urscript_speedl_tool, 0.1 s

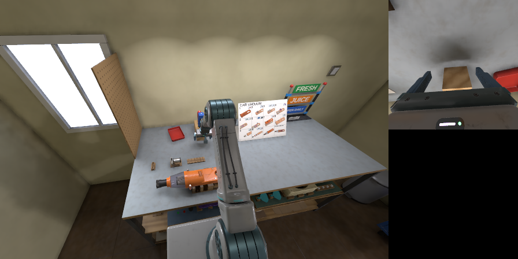R 65 701 726, -4 92 38, -99 0 -13, 110. Base. Head -10 40. Camera 1529, 0 64 76, 100 0 0

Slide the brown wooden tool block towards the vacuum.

speedl(in_tool([-0.071, 0.011, 0.073, 0.08, 0.01, -0.03]), a=5)
rq_move(14)
set_base([0.000, 0.000, 0.00])
set_head([0.00, 0.00])
